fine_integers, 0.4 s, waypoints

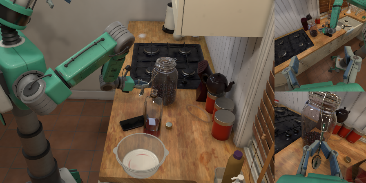R 582 -200 143, 90 -31 -31, -31 -95 5, 6. L 399 298 472, 27 -79 -56, -91 -39 12, 116. Base. Camera -172 -1115 996, 48 63 -60, 79 -61 -1
58236,-19980,14312,23494,-3288,16923,606,39935,29767,47224,19984,-12200,9556,11600,0,0,0

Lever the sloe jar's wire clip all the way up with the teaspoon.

57011,-19802,17591,27167,-3588,11135,0,39925,29738,47246,20001,-12216,9550,11600,0,-13,1
